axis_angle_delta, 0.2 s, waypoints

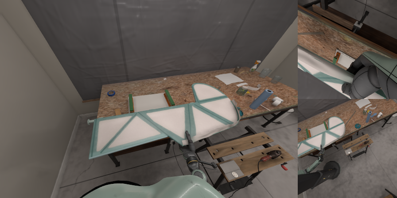R 148 -495 1154, 65 -67 37, 30 -22 -93, 11, tips 19 47 147, 27 76 151, 4 77 152, -17 76 147. Base. Head -46 43. Camera 88 -61 1810, 51 -53 -68, -72 -70 0

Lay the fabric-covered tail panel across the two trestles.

position: 3.4 -1.4 0.6; rotation: -0.51 -0.86 0.01 3.5; gripper: 0.0; thumb: 0.4 2.8 -1.2; index: -0.1 -2.6 -0.9; middle: 0.1 -1.8 -0.7; ring: 0.2 -1.0 -0.3
base: 0.0 0.0 0.0
